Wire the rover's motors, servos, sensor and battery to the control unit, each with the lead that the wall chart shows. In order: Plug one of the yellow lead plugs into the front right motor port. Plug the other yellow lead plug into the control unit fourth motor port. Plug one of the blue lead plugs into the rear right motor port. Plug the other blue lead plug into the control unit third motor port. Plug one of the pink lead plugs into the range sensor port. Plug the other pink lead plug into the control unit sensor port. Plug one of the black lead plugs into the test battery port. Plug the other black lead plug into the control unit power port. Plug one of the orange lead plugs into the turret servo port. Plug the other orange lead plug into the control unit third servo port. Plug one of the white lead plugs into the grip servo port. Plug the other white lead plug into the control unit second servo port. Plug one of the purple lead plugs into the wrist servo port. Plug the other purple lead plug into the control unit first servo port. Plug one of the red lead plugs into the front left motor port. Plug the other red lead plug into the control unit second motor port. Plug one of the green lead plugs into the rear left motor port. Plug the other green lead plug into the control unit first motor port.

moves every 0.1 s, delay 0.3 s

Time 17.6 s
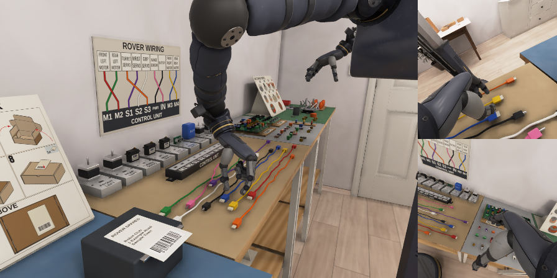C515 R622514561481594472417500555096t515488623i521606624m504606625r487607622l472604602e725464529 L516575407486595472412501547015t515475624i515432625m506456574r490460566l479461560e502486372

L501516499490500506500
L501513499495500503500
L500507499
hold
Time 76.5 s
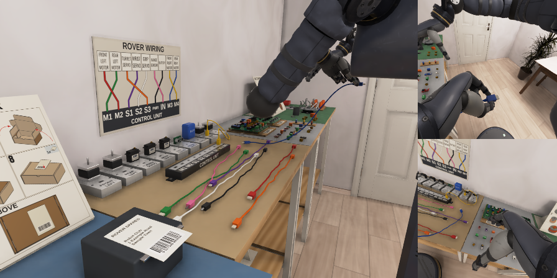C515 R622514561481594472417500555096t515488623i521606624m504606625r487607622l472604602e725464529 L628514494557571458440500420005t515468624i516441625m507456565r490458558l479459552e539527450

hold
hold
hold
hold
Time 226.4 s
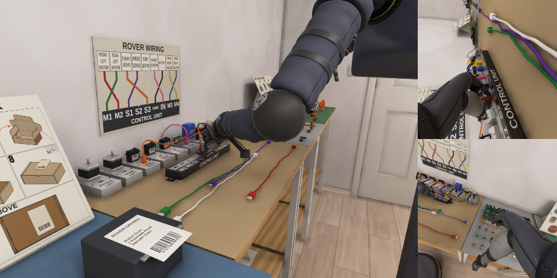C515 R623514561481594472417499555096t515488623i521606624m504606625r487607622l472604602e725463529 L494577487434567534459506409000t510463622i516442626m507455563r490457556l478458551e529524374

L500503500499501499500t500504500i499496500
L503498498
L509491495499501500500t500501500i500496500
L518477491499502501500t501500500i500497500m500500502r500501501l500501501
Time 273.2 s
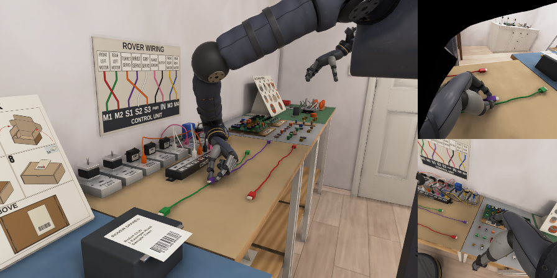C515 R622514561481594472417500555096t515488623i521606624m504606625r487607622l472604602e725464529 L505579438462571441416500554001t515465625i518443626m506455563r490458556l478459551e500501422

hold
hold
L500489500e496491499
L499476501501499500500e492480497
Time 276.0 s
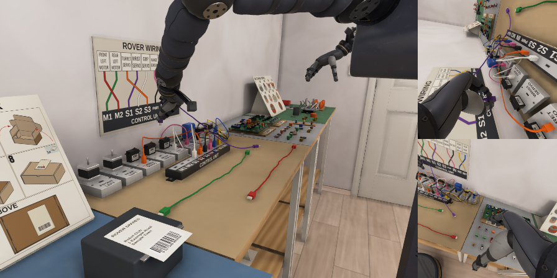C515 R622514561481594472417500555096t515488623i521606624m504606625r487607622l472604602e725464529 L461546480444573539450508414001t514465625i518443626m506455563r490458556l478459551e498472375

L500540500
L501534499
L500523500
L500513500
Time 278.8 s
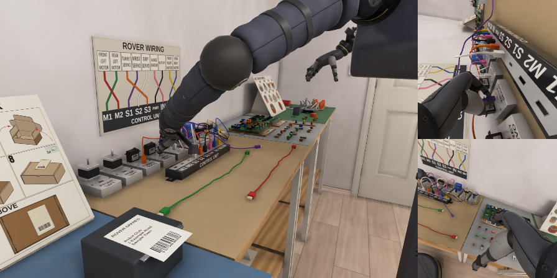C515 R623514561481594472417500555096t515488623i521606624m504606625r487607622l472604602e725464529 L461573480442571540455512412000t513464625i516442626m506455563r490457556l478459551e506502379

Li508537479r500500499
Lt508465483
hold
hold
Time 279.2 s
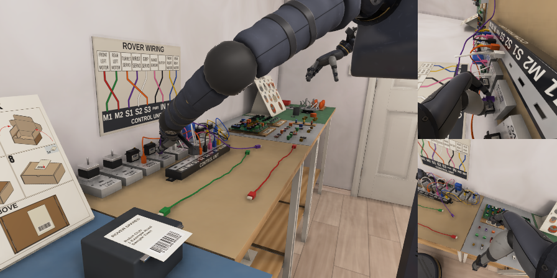C515 R623514561481594472417500555096t515488623i521606624m504606625r487607622l472604602e725464529 L461573480442571541456514412000t511463624i516443626m506455563r490457557l478458552e508504378

L498504499498500500500t507471487i506532483l500500499
L499502499497501501500t507475490i506528487
L499500500497501501500t506478491i504525488
L499498500497501501500t505480493i504523490
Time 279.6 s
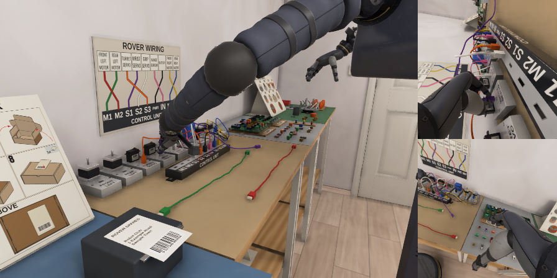C515 R623514561481594472417500555096t515488623i521606624m504606625r487607622l472604602e725464529 L461573480442571540456514412000t511463624i516442626m507455563r490457556l478459551e508504378

L500496501497500501500t505481493i504522491
L500494500498500501500t504482494i502520492
L500492500498500501500t504482494
L500492500t503483494i503519493
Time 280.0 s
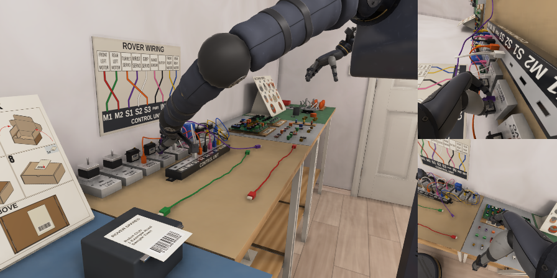C515 R622514561481594472417500555096t515488623i521606624m504606625r487607622l472604602e725464529 L460572480441572538454509411000t513464625i516443626m507455563r490457556l478459551e504499379

L500494501i501518493
hold
hold
hold
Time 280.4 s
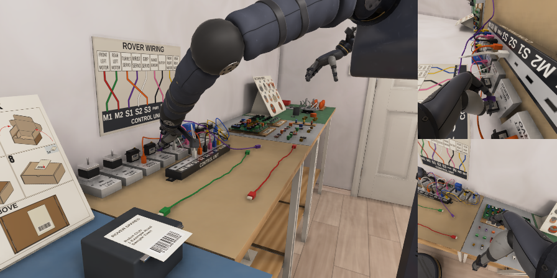C515 R622514561481594472417500555096t515488623i521606624m504606625r487607622l472604602e725464529 L460570480441572536455507411001t513465625i516443626m507455563r490457556l478459551e502494380

Lt504484495i503517493
hold
hold
L501502502503500500500
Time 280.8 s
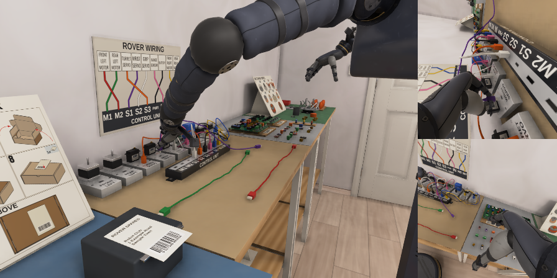C515 R622514561481594472417500555096t515488623i521606624m504606625r487607622l472604602e725464529 L461570481441572536454507411001t514465625i516443626m507455563r490457556l478459551e502494380

L501504501507500500500
L501506499509500499500
L498506497508499499500
L498505497505499499500
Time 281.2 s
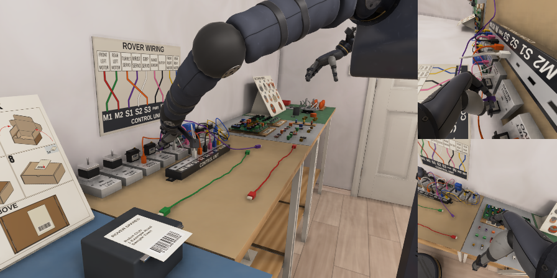C515 R622514561481594472417500555096t515488623i521606624m504606625r487607622l472604602e725464529 L461570481441571539454510412001t514465625i517443626m507455563r490457556l478459551e503496379

L499505499502499500500
L500504500501499500500
L500504499501500500500
L500504498502500499500
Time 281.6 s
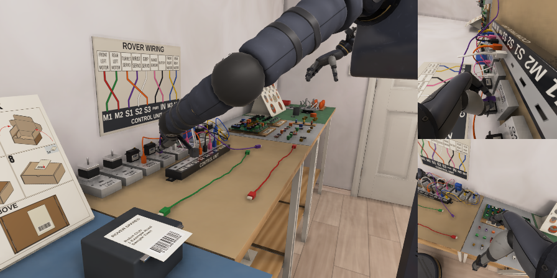C515 R622514561481594472417500555096t515488623i521606624m504606625r487607622l472604602e725464529 L460572481441567545455519413001t514465625i517443626m507455563r490457556l478459551e512509377

L499504499
hold
hold
L500503500
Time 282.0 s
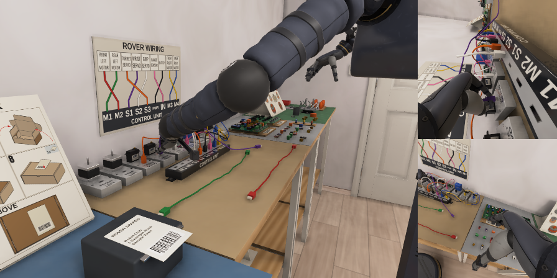C515 R623514561481594472417500555096t515488623i521606624m504606625r487607622l472604602e725464529 L460573480442567546456522413001t514465625i517443626m507455563r490457556l478459551e514512377

hold
hold
hold
L499505500t504480493i503520492l500500501
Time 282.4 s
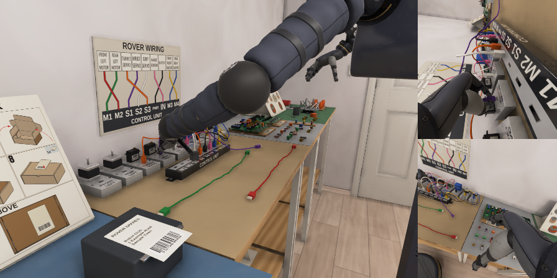C515 R623514561481594472417500555096t515488623i521606624m504606625r487607622l472604602e725464529 L460573480442567546456522413001t514465625i517443626m507455563r490457556l478459551e514512377

L499506500499499500500t505469486i505530484m500500501r500500501l501500501
L499508500498498500500t506464482i503536479
L499509499498498500500t508466483i502537478
L497508499498498501500t512466483i506536478r500500499
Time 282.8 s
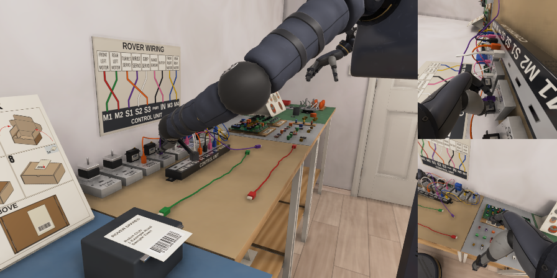C515 R623514561481594472417500555096t515488623i521606624m504606625r487607622l472604602e725464529 L460573480441567546456522413000t513464624i522443626m506455563r490457556l478458551e515512377

L497509499i506536479m500500499
L496510499498498500500
L496512498498498500500
hold
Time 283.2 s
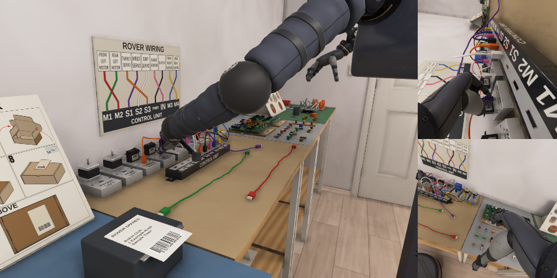C515 R623514561481594472417499555096t515488623i521606624m504606625r487607622l472604602e725464529 L461574481440567544458520412000t509462623i516443626m507455563r490457556l478459551e514513378

Lt511466483l500500499
hold
hold
L496509498
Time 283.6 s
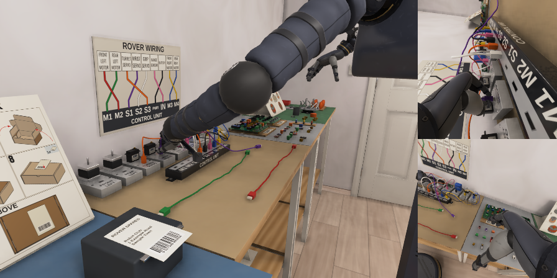C515 R623514561481594472417499555096t515488623i521606624m504606625r487607622l472604602e725464529 L461575481439566543459519411000t507461623i516442626m507455563r490457556l478459551e514513378

L496508498501501498500
L496506497503503498500
hold
L495505498500501499500t516469485r500499500
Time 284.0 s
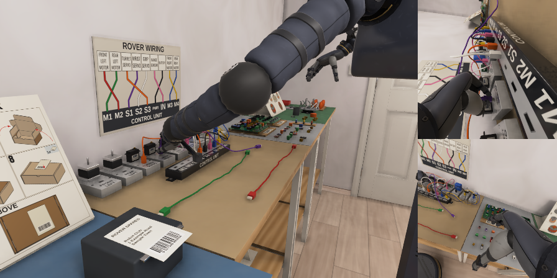C515 R623514561481594472417500555096t515488623i521606624m504606625r487607622l472604602e725464529 L461575481439567543459520411000t505460622i517442626m507455563r490457556l478459550e515513378

L495505497501500499500
L496506496502500498500
L497506495e508508501
L498506495
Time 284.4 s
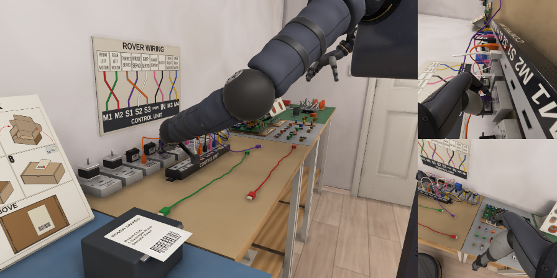C515 R623514561481594472417500555096t515488623i521606624m504606625r487607622l472604602e725464529 L461575481442566548457525413000t505459622i517442626m507455563r490457556l478459550e517516379

L499505497498499501500
L499505498496499502500
L499505499495500502500
L498505500495500502500t517471486
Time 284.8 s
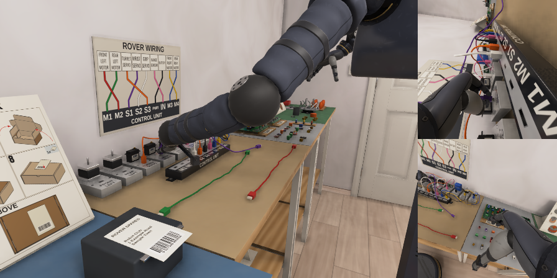C515 R623514561481594472417500555096t515488623i521606624m504606625r487607622l472604602e725464529 L461575480442566548457526413000t505458622i517441626m507455563r490457556l478459550e519518378

L497505500496500501500
L496505499
L495505498500500499500
L495505497502500498500
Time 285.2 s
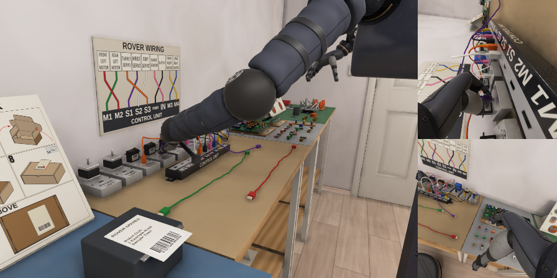C515 R623514561481594472417500555096t515488623i521606624m504606625r487607622l472604602e725464529 L461575481440566545457520412000t505458622i517441626m507455563r490457556l478459550e516515378

hold
L497506496501499499500
L497508496501499499500
L496510496502498499500t518471485
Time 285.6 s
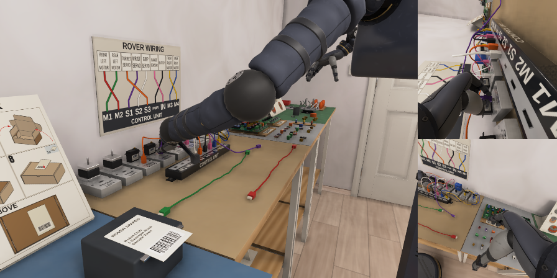C515 R623514561481594472417500555096t515488623i521606624m504606625r487607622l472604602e725464529 L461575481442566547457523413000t505458622i517441626m507455563r490457556l478459550e517516379

L495512496502498498500
L495513495502498498500
L495513496501498498500
Lt513471485
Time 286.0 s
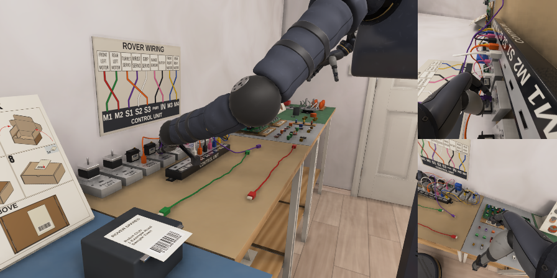C515 R623514561481594472417499555096t515488623i521606624m504606625r487607622l472604602e725464529 L461576481442565548458527413000t505458622i517441626m507455563r490457556l478459550e520519379

hold
Lt515474487
Lt517477489
L495506496501499499500
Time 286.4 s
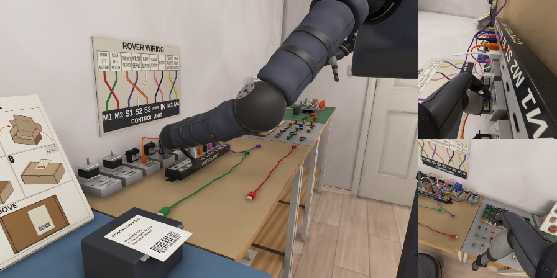C515 R623514561481594472417500555096t515488623i521606624m504606625r487607622l472604602e725464529 L461577480442565549460530413000t502452619i517439627m507455563r490457556l478459550e522521380

L495505496503498498500
L495505496503498498500
L494504497
L494504496501499499500
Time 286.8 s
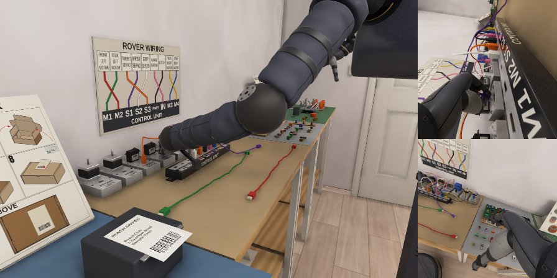C515 R623514561481594472417500555096t515488623i521606624m504606625r487607622l472604602e725464529 L461577480443564551461533414000t502452619i517439627m507455563r490457556l478459550e524523380

L494504495502499499500e508508505
L495505494
L496505494
L497504495498499500500t518478490
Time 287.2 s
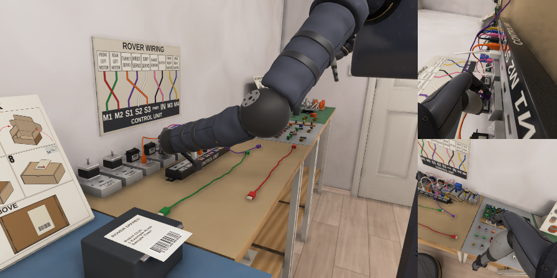C515 R623514561481594472417500555096t515488623i521606624m504606625r487607622l472604602e725464529 L461577480444563553462537415000t502452619i517439627m507455563r490457556l478459550e526525381

L497504496496499501500
L497504497495500502500
L497504498495500502500
L496504498496499501500
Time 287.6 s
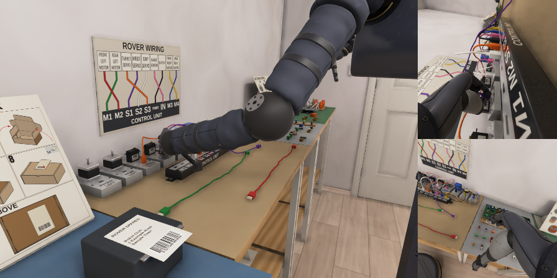C515 R623514561481594472417500555096t515488623i521606624m504606625r487607622l472604602e725464529 L461577480443563552463537415000t502452619i517439627m507455563r490457556l478459550e527526381

L495504498t519478489
L494505497500500499500
L494505496502500499500
hold
